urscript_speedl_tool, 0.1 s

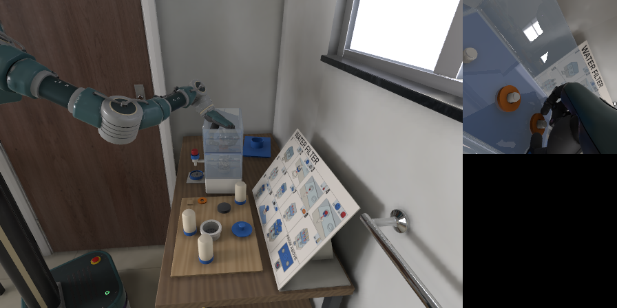R -28 443 846, -1 93 -36, 100 0 -4, 18, tips 17 24 106, 17 69 109, 6 44 68, -10 42 60, -21 40 55. Base. Camera 628, 0 49 87, 100 0 0

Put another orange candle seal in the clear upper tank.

speedl(in_tool([-0.012, 0.000, -0.031, 0.02, 0.00, 0.03]), a=5)
rq_move(193)
set_thumb([-0.005, -0.009, -0.004])
set_index([-0.005, 0.016, -0.006])
set_middle([0.000, 0.000, 0.019])
set_ring([0.001, -0.010, 0.015])
set_little([-0.003, -0.005, 0.010])
set_base([0.000, 0.000, 0.00])
